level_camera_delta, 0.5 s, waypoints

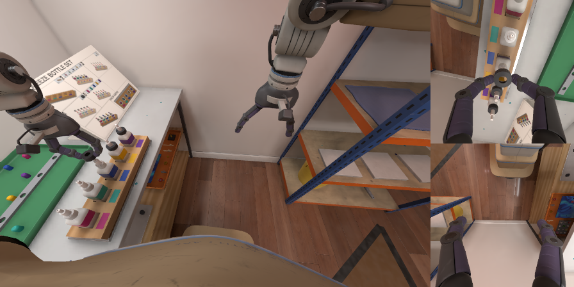R 141 309 288, 0 100 0, -99 0 11, 126, tips 0 -74 146, 0 74 147. L -376 353 235, 0 100 -1, -98 0 -20, 27, tips 0 23 146, 0 -21 146. Base. Camera 1376, 0 79 61, 100 0 0

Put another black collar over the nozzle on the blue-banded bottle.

R500500500500500500500i500500500 L500526501499500500485t500488496i500519494 B500500500
